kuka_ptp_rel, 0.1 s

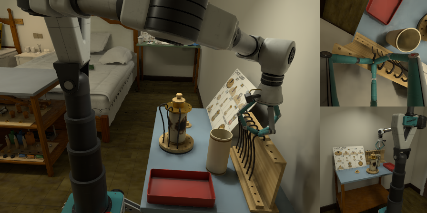R joints 85 34 -103 82 88 -73 -38, 661 -197 189, 1 2 -100, 5 100 2, 4, tips 0 -10 164, 6 4 165, -6 5 164. Torso joints 493. Base. Camera 338 -847 601, 0 91 -42, 100 2 2

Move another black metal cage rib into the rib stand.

GRIP(23.6)
SET_thumb({thumb_x 0.0, thumb_y -1.1, thumb_z 0.5})
